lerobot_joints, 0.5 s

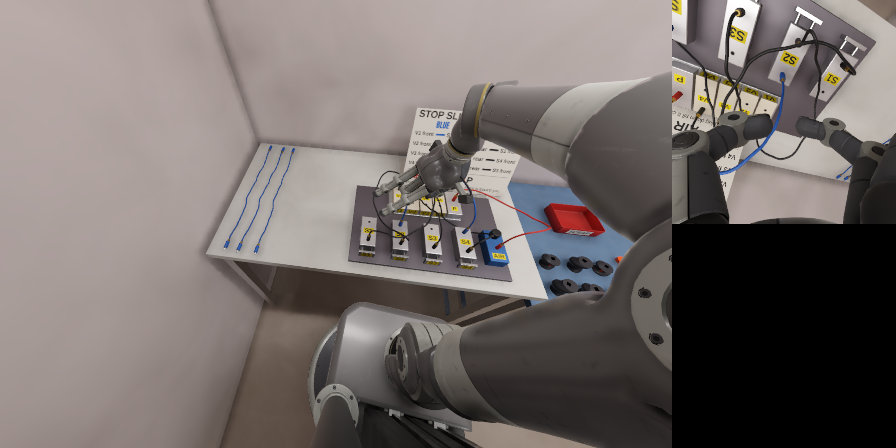R joints -9 -7 -9 123 -12 67 -137, 458 27 1055, 12 11 -99, -45 89 4, 23, tips 0 -24 157, 30 125 157, 0 22 160, -30 123 158. Torso joints 689. Base. Head 13 57. Camera 8 172 1545, 53 12 -84, 22 -98 0
{"j1.pos": -9.4, "j2.pos": -7.1, "j3.pos": -9.1, "j4.pos": 122.9, "j5.pos": -12.3, "j6.pos": 66.9, "j7.pos": -137.4, "grip.pos": 15, "thumb_x.pos": 0.0, "thumb_y.pos": -23.7, "thumb_z.pos": 157.5, "index_x.pos": 30.3, "index_y.pos": 124.8, "index_z.pos": 156.9, "middle_x.pos": 0.0, "middle_y.pos": 22.1, "middle_z.pos": 159.8, "ring_x.pos": -30.3, "ring_y.pos": 123.4, "ring_z.pos": 158.2, "t1.pos": 689.5, "forward.pos": 0.0, "left.pos": 0.0, "turn_left.pos": 0.0, "pan.pos": 12.6, "tilt.pos": 57.1}

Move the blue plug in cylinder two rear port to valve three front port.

{"j1.pos": -9.9, "j2.pos": 2.5, "j3.pos": -10.5, "j4.pos": 131.3, "j5.pos": 0.7, "j6.pos": 46.0, "j7.pos": -146.0, "grip.pos": 15, "thumb_x.pos": 0.0, "thumb_y.pos": -24.0, "thumb_z.pos": 157.6, "index_x.pos": 30.3, "index_y.pos": 125.0, "index_z.pos": 157.2, "middle_x.pos": 0.0, "middle_y.pos": 22.1, "middle_z.pos": 159.6, "ring_x.pos": -30.3, "ring_y.pos": 125.2, "ring_z.pos": 156.9, "t1.pos": 689.5, "forward.pos": 0.0, "left.pos": 0.0, "turn_left.pos": 0.0, "pan.pos": 12.6, "tilt.pos": 57.1}
